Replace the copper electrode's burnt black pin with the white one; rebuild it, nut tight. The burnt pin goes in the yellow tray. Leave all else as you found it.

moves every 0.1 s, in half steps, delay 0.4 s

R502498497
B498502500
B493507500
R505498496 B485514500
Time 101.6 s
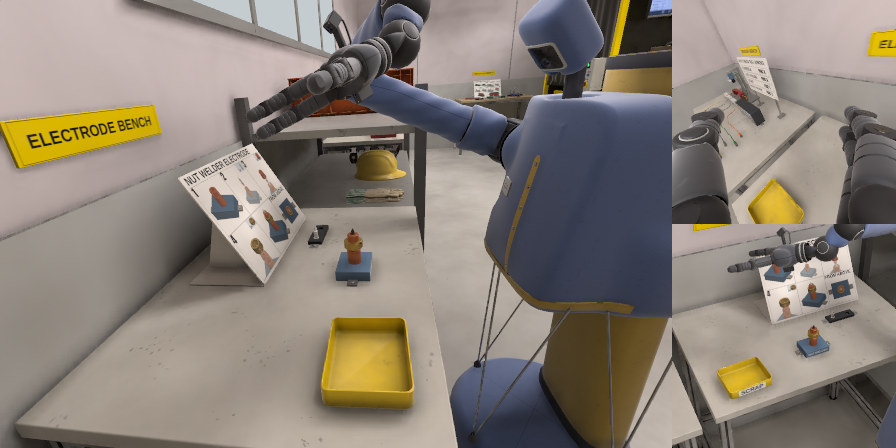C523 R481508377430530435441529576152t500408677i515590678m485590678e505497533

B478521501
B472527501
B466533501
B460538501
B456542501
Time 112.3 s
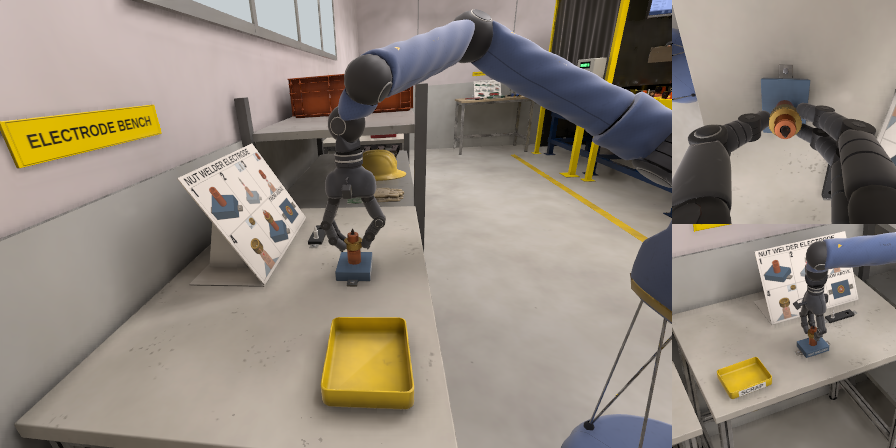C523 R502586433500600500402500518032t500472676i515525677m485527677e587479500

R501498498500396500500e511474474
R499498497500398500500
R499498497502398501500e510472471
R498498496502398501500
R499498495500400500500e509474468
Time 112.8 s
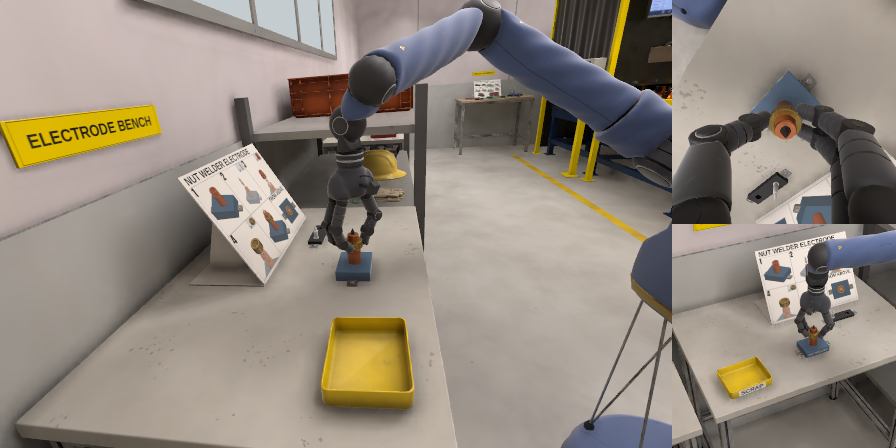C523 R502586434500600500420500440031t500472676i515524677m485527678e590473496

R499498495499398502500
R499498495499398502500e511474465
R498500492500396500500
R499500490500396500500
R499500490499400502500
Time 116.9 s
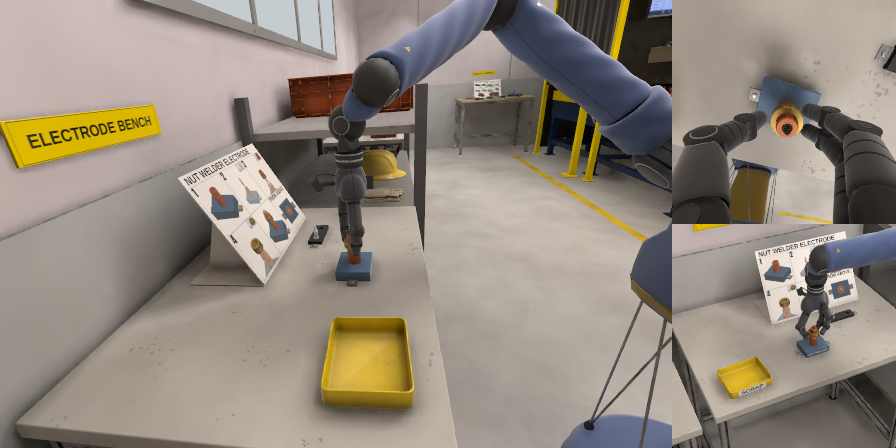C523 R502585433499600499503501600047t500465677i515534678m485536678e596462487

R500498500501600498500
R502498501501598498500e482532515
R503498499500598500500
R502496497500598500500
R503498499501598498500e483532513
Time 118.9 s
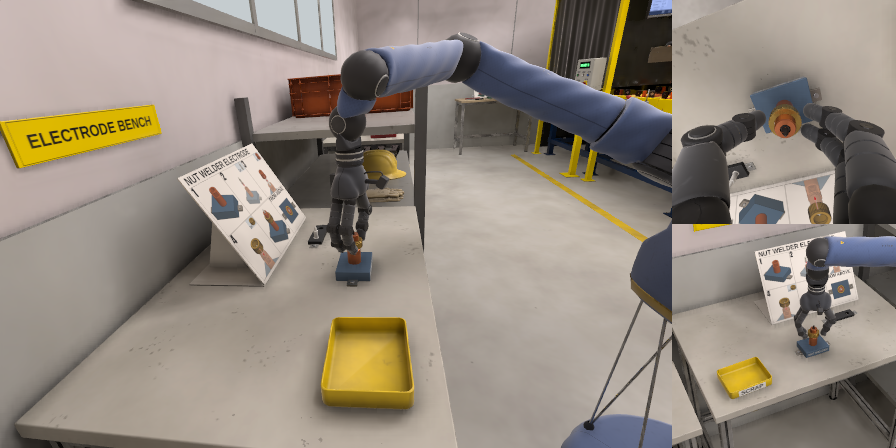C523 R502586433500600500443500418048t500464677i515535678m485535678e583491506

R502496497500570500500
R502498497500536500500
R501498498500510500500
hold
hold
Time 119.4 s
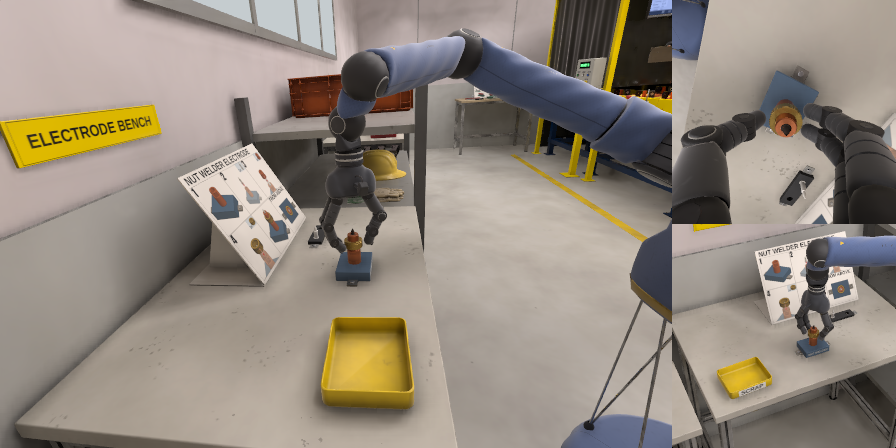C523 R502586433500600500401500484048t500464677i515535678m485535678e584488505

R502498497500496500500t500507500i500493500m500493500e502490492
R502498497500492500500t500512500i500488500m500488500e504484489
R504496498502492501500t500502500i500499500m500498500
R503496499502486501500t500509497i500493498m500493498
R501498498500454500500t500516494i500488496m500487496
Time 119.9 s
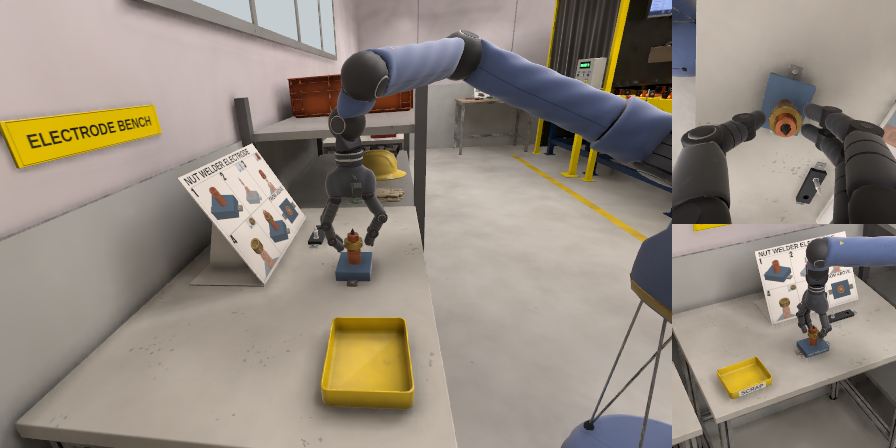C523 R502586433500600500400500493048t500464677i515534678m485535678e583489505

R501498498500420500500t500523491i500482494m500482494e505484491
R501496498500404500500t500521492i500485495
R502496497500402500500t500522492i500484495m500484495e508478486
R502496497499402502500
R500496496501402503500e508476482
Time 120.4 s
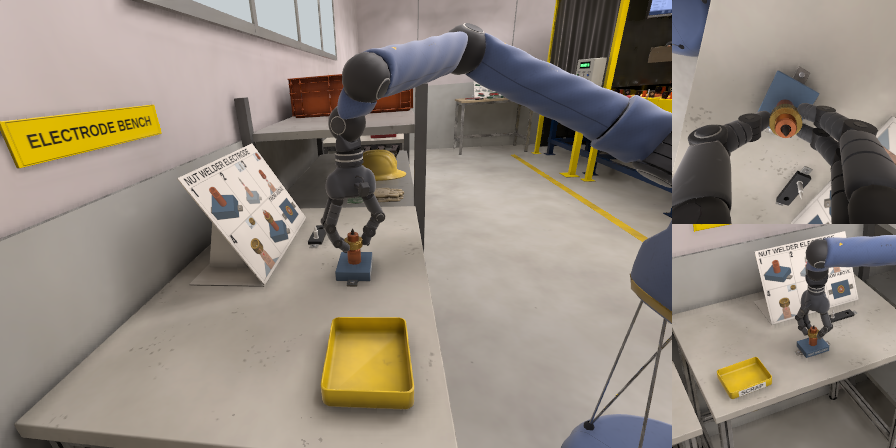C523 R502586433500600500406500466031t500473676i515526677m485526677e585486503

R500496496502402501500
R501496494500402500500e508476479
R501498494500402500500
R501498494499402502500e509476477
R501498494499400502500
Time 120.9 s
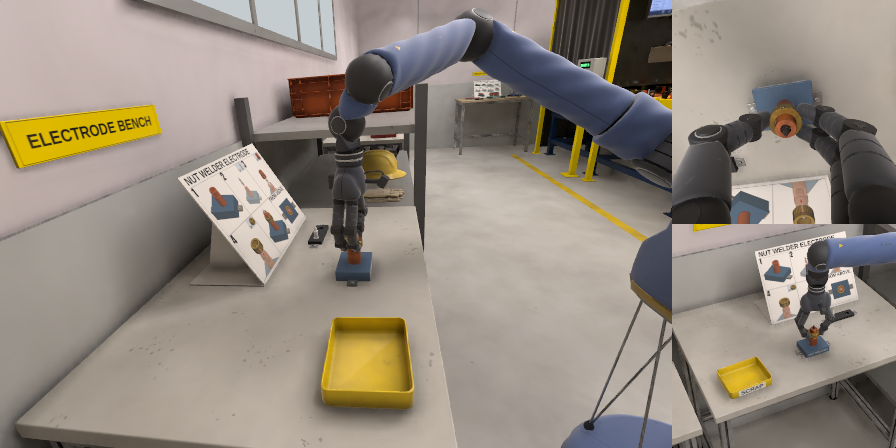C523 R502586434500600500472500404030t500473676i515525677m485526677e588478500

R502498492500400500500
R502498492500400500500e508474470
R502498492499398502500e511470469
R503498490499396502500
R503500490499396502500
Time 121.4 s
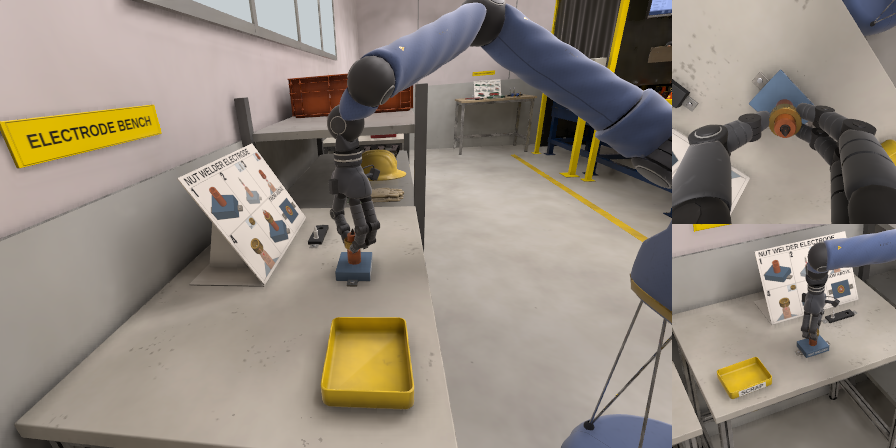C523 R502585434500600500562500421030t500472676i515525677m485525677e592470494

R503500490500398500500e511476465
R503500490502398501500e511474460
R503500490499400502500
R505500491500404500500e502492485
R505500491500406500500e496502495
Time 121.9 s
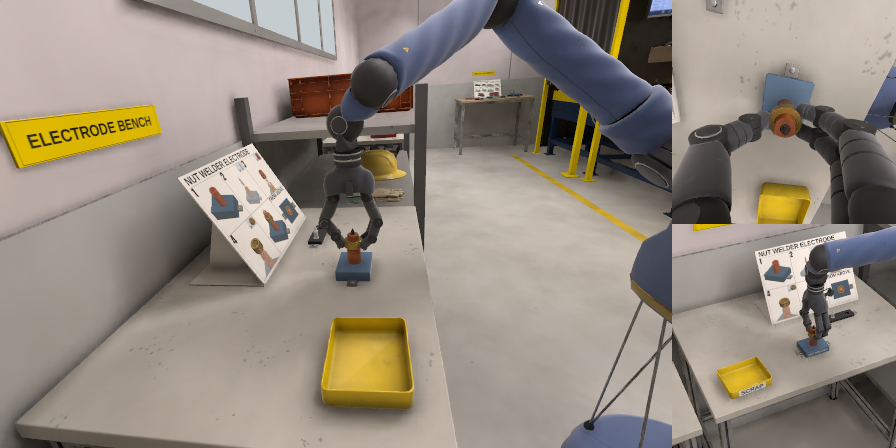C523 R501585434500600500600500507030t500473676i515525677m485525677e596462486

R505500491500406500500e496506502
R506500494499406502500e495508504
R506500494500406500500e495508504
R506500494500406500500e494508503
R506500494500406500500e494506503
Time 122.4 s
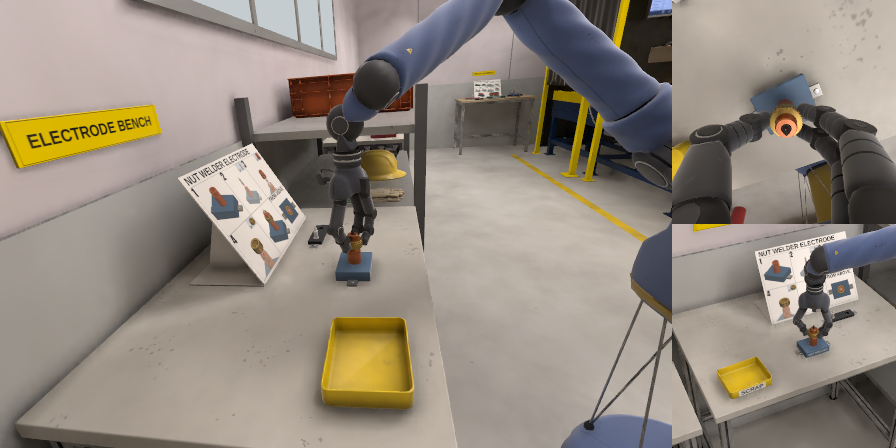C523 R501585433500600500554500584030t500474676i515526677m485526677e599456478

R505500496500406500500e493506505
R503500495498420499500e493508505
R503500495498458499500
hold
hold
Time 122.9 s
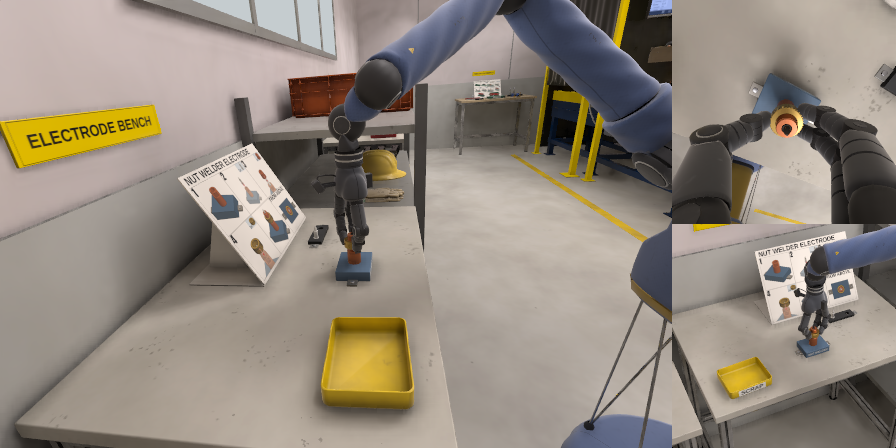C523 R502585433500600501467499594030t500474676i515526677m485527677e599456478

R501498498500500500500
hold
R502498497
hold
R501498498500500500500
hold
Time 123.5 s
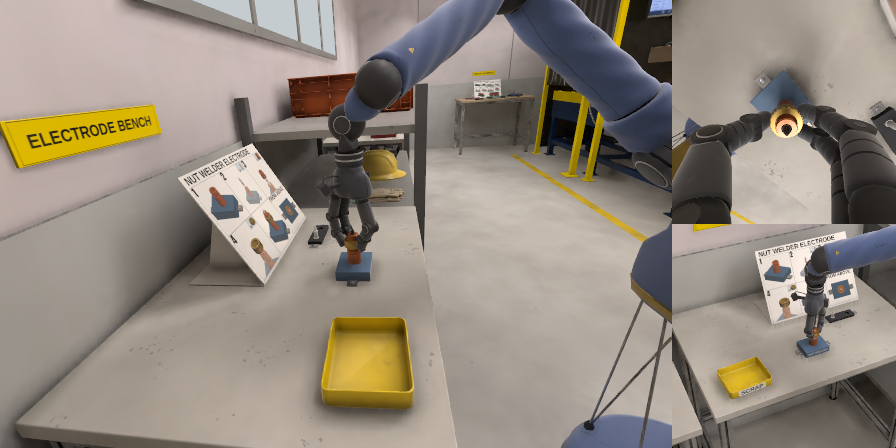C523 R502585433500600500442500581030t500474676i515526677m485527677e599456478

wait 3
R502498497500504500500t500512496i500491497m500490497e491512508
R503500495500508500500t500501500i500499500m500499500e487518518
R502500497498508499500t500499500i500501500m500501500
R502500497498514499500t500497500i500502500m500502500
R502500497500548500500t500497500i500503500m500503500
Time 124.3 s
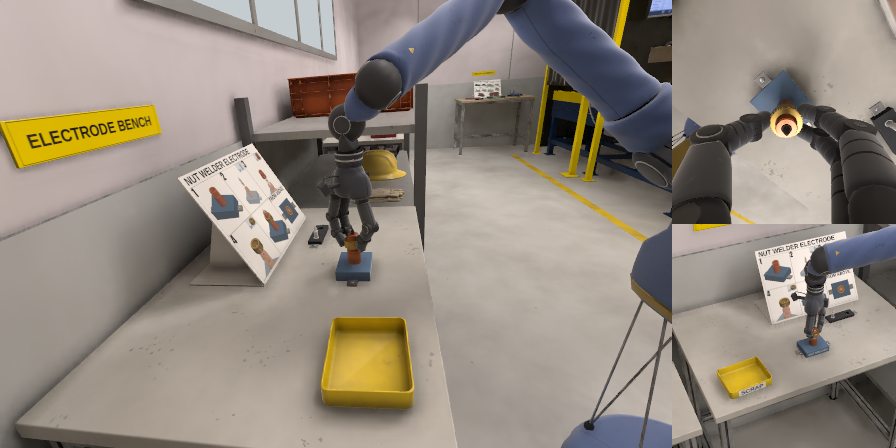C523 R502585433500600500442500582030t500474676i515526677m485527677e599456478

R502498497500584500500t500494500i500506500m500505500
R501498498500600500500t500494500i500506500m500505500
R501496498500602500500i500505500m500503500
R501496498500602500500t500497500i500501500
R501496498501602498500e481534521
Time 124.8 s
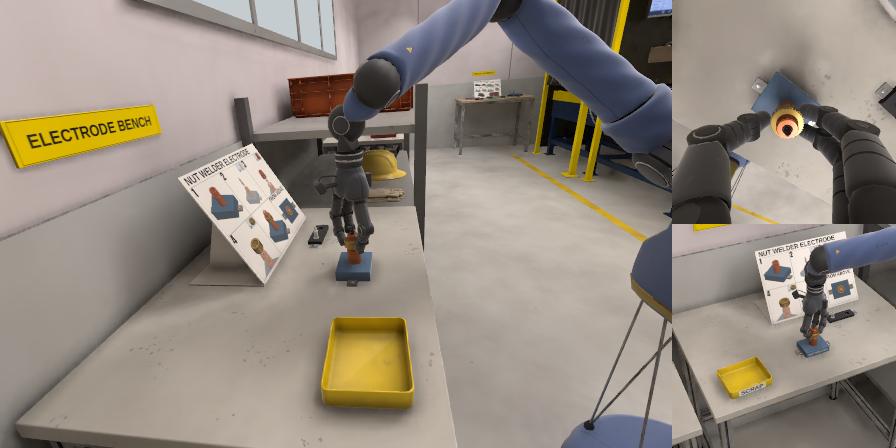C523 R502585433500600500468500595038t500470676i515530678m485531678e597459483

R501498498501602498500
R501498498500600500500
R502498501500598500500e483534520
R502496501501598498500
R501498498501598498500
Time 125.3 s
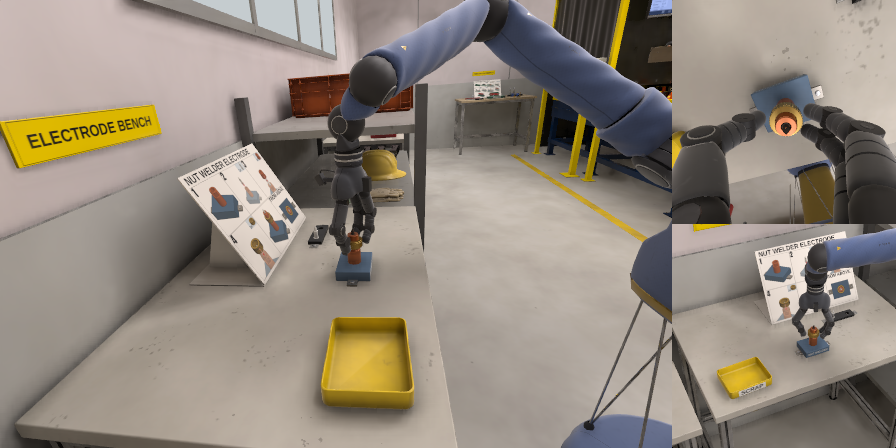C523 R502585433500600500561500579048t500464676i515535678m485535678e593468492

R501498498500598500500e483532518
R503498499500596500500
R503496499500596500500
R503498499500598500500e486532513
R503498499501598498500
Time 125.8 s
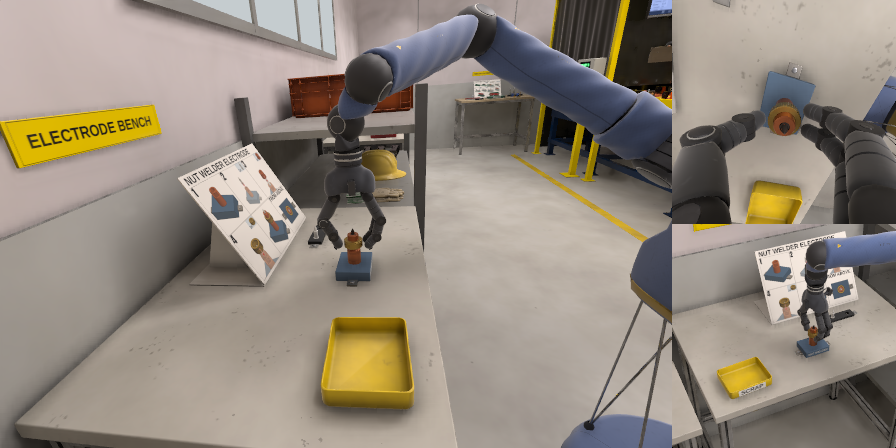C523 R502585433500600500600500496048t500464676i515535678m485535678e589476498

R504496498499598497500
R503498499498598499500e488528512
R503498499500596500500
R504498498500594500500
R504498498501590498500e488522505
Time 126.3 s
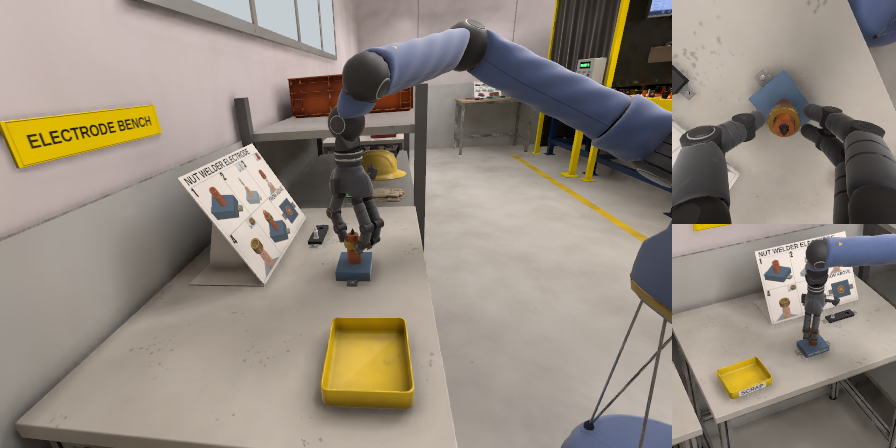C523 R502585433500600500556500417048t500464676i515535678m485535678e585484502

R503498499501586498500e495506497
R502496497500584500500e497504498
R502496497500584500500e503492495
R503498499500584500500e500494496
R504496498500582500500
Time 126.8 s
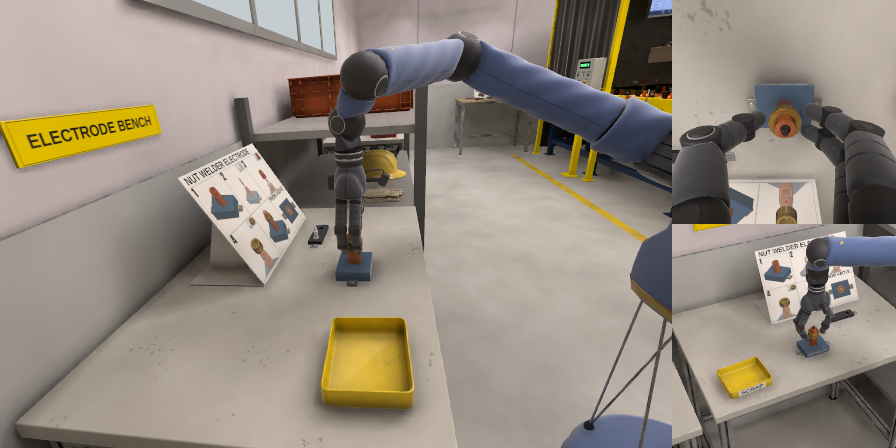C523 R502586433500600500470500405048t500464676i515535678m485535678e583490505

R502498497500582500500e493518505
R502498497500582500500e500496496
R502496497500568500500e501492494
R502494497500534500500
hold
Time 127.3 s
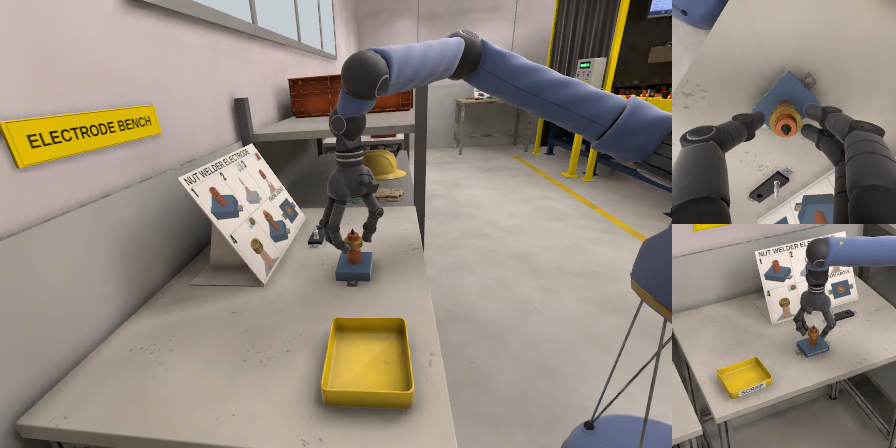C523 R502585433500600500410500456048t500464676i515535678m485535678e583489505

hold
hold
R504498498500496500500t500506500i500493500m500493500e502496497
R502498497500494500500t500511500i500489500m500488500e504488493
R502496497500492500500t500511500i500489500e501492494
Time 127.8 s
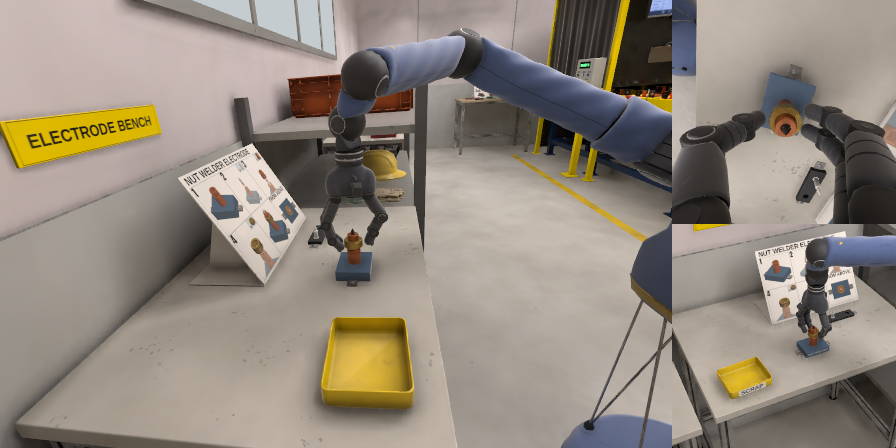C523 R502585433500600500400500493048t500464676i515535678m485535678e584488504

R501496498500486500500t500505499i500497499m500496499e499498497
R503496499500454500500t500510497i500493498m500492497
R503496499500418500500t500518493i500487496m500486495e506484490
R501494498499404502500t500520492i500485495m500484494
R502494497501402503500t500520492i500485495e508478486
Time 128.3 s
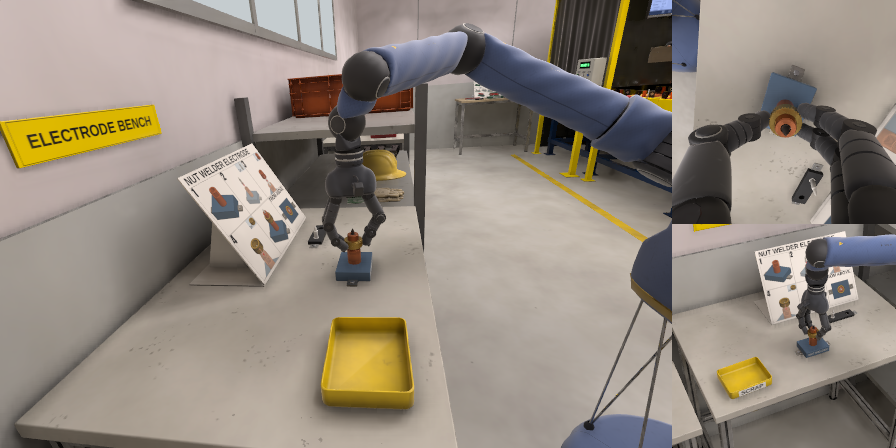C523 R502585433500600500401500488033t500472677i515527678m485527679e585486503

R502494497502402501500t500522492i500484495m500482495
R500494496500402500500e508474479
R500494496499402502500
R500494496501402503500
R500494496502402501500e510474476
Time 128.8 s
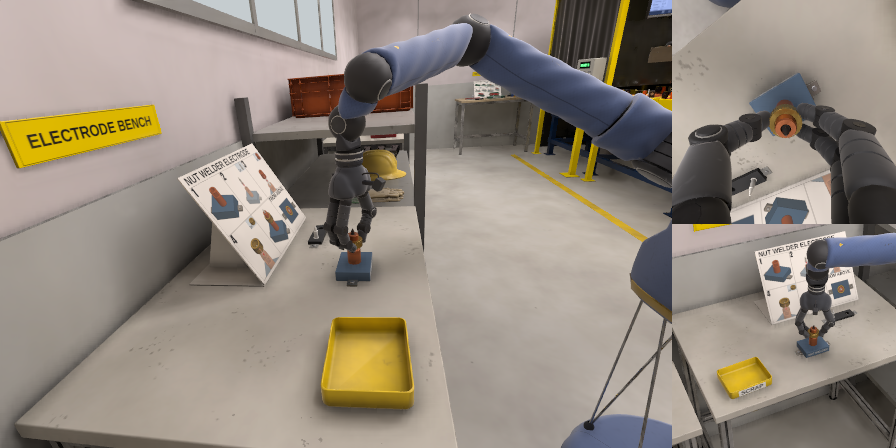C523 R502585434500600500439500421030t500473676i515525677m485526677e587481501

R501494494500402500500
R501496494500402500500e510474476
R501496494499400502500
R502496492499398502500e510474471
R502496492500398500500e511472465
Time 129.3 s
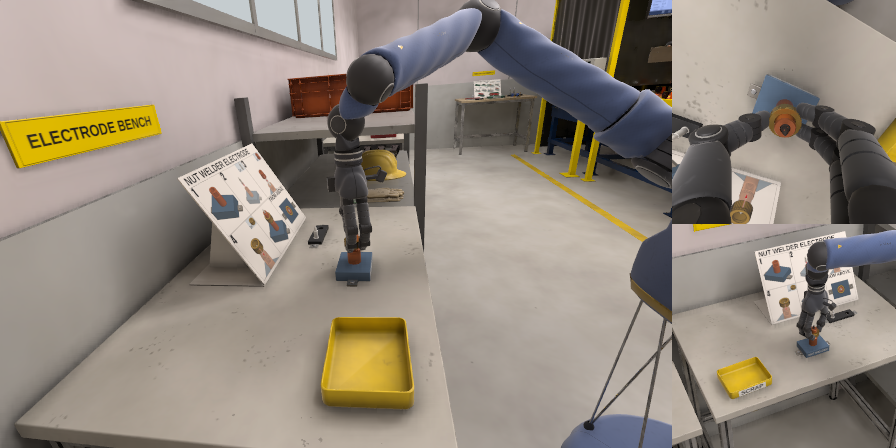C523 R502585434500600500528500404030t500472676i515525677m485525678e590473496

R502496492502398501500e511474465
R503496490499398502500e510474467
R503496490499398502500
R503498490499398502500
R503498490500400500500
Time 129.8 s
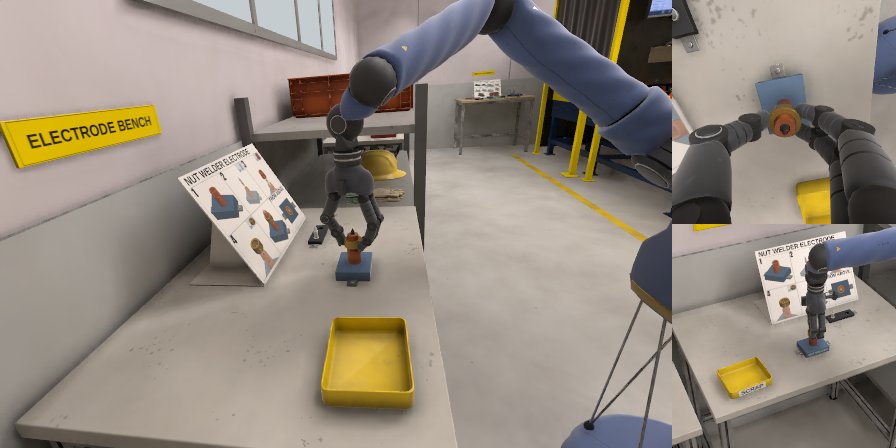C523 R502585434500600500595500468030t500472676i515525677m485525678e594464488

R503498490500402500500e501494482
R505498491499404502500e497504498
R505498491499406502500e495506504
R505498491500406500500e494506503
R505498491500406500500e494506503
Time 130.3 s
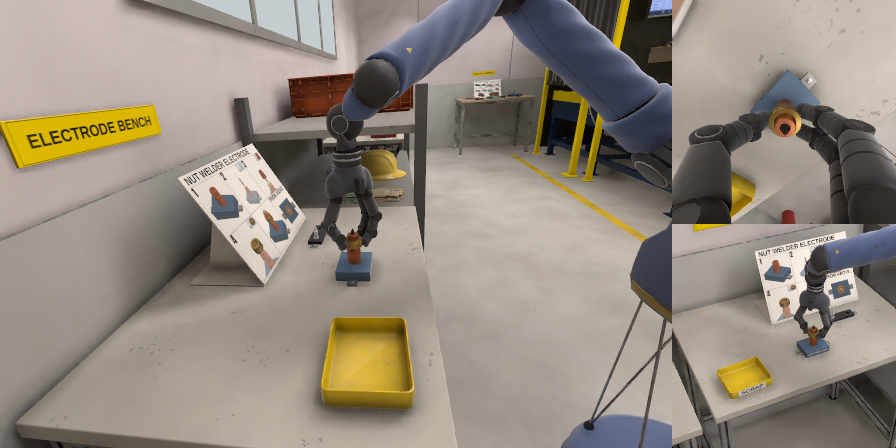C523 R501585434500600500580500560030t500473676i515525678m485525678e599456479

R506498494499406502500t500520492i500484495m500483494e495506504
R506498494499406502500e495508504
R505498496500406500500e493508505
R503498495500422500500e491508504
R503498495498458499500
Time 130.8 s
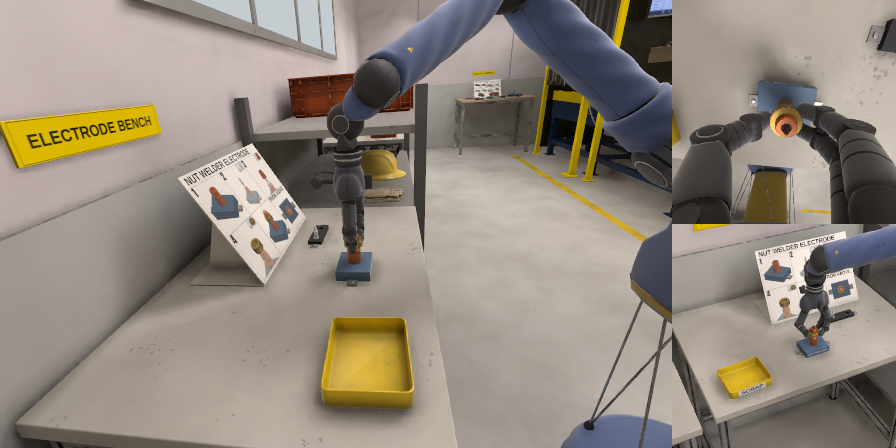C523 R502585433500600500502500600030t500474676i515526678m485527678e599456478

hold
hold
R501498498500500500500
hold
hold
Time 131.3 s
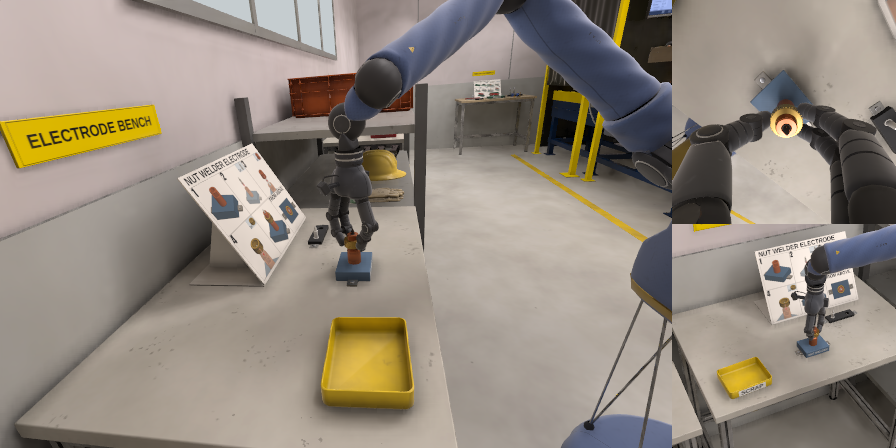C523 R502585433500600500442500581030t500474676i515526678m485527678e599455479

hold
hold
R502498497500504500500t500510497i500492498m500491498
R503496495500508500500t500499500i500500501m500500501e488516516
R503496495500508500500t500498500i500502500m500502500
R502498497498516499500t500497500i500502500m500502500
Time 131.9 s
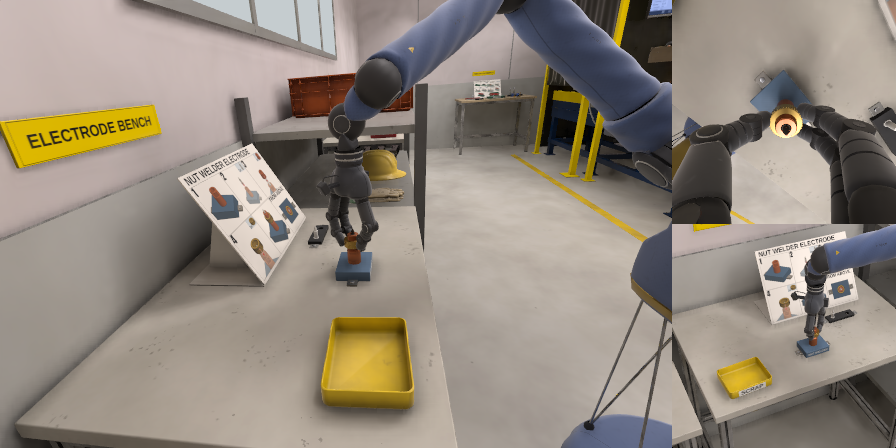C523 R502585433500600500442500581030t500474676i515526678m485527678e599455479

R503498495498550499500t500497500i500503499m500503499
R502498497500584500500t500494500i500506499m500505499
R500498500500600500500t500494500i500506499m500505499
R501496498500604500500i500505500
R503496499501604498500i500502500m500501500
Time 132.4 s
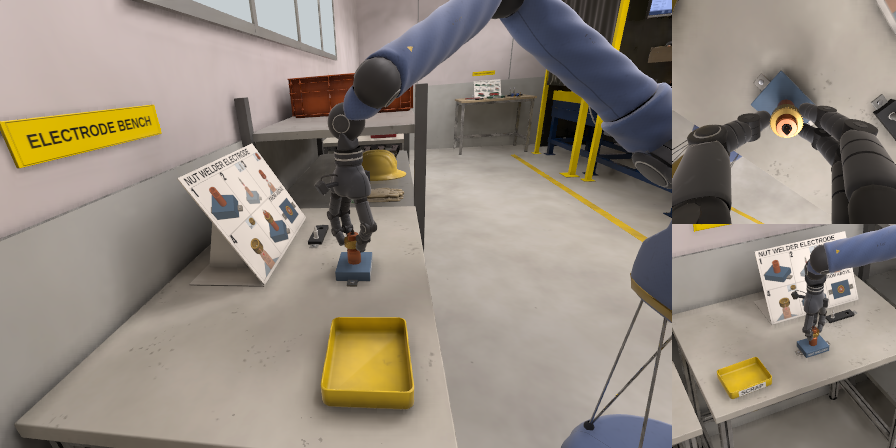C523 R502585433500600500453500588036t500471676i515529678m485530679e598457481

R501496498501604498500e481534521
R500498500500602500500
R503496499500600500500
R503498499500600500500
R500496500501600498500e482532515
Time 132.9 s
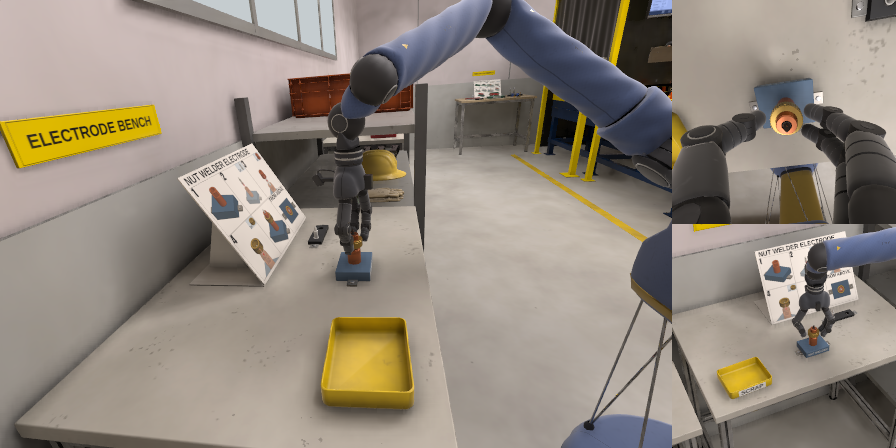C523 R502585433500600500546500589049t500464676i515535678m485536678e593466490

R500498500501598498500
R501496498500598500500
R503498499500598500500e486532515
R504496500498598499500
R504496498501596498500
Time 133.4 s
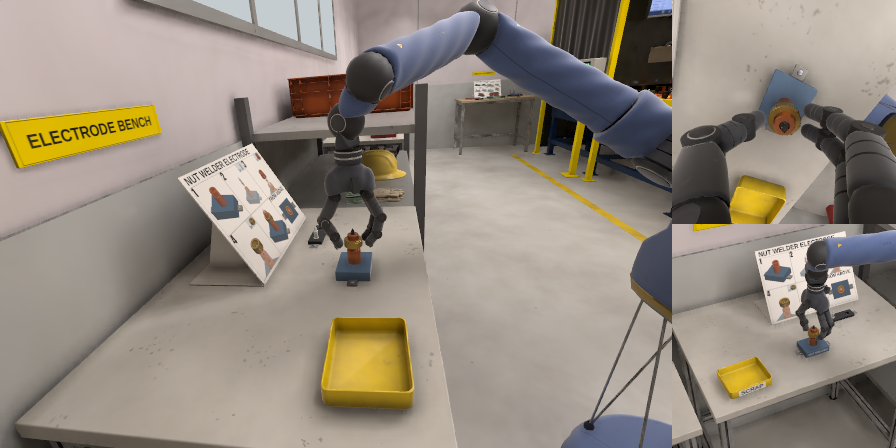C523 R501584433500600500599500513048t500464676i515535677m485535678e589474497

R503498499501594498500e485526505
R501498498500594500500
R503496499500596500500
R504498500499596497500e488526509
R503498499498594499500
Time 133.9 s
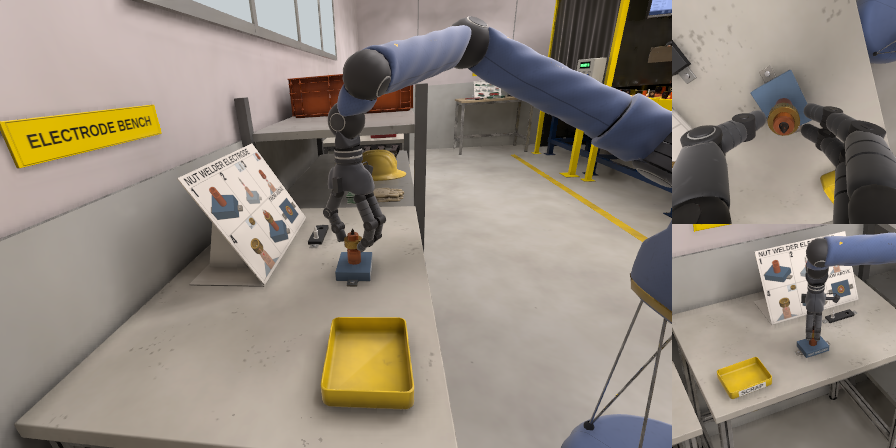C523 R502584433500600500569500428048t500464676i515535677m485535678e586482502

R502496497500578500500
R502498497501542498500
hold
hold
R503496499
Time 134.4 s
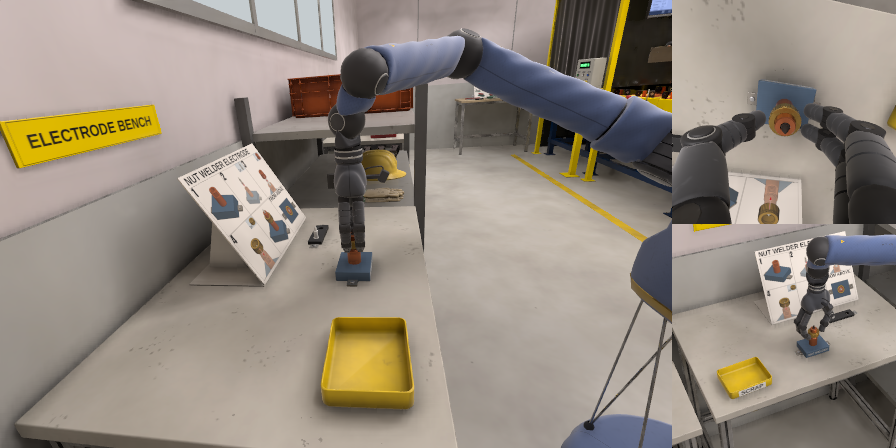C523 R502584434500600499486499401048t500464676i515535677m485535678e584488505

hold
hold
hold
hold
R503498499502498501500t500506500i500494500m500494500e503492495
